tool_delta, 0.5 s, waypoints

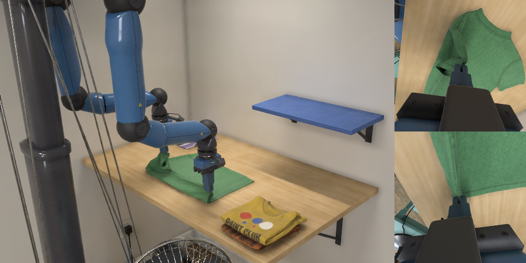R 12 758 1475, 1 100 0, 75 -1 66, 3. L -164 701 1718, 4 100 1, 53 -3 85, 2. Base. Camera 815, -1 34 94, 100 4 0

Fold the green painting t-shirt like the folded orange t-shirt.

R500525511506500500497 L484547532506503481498 B500500500
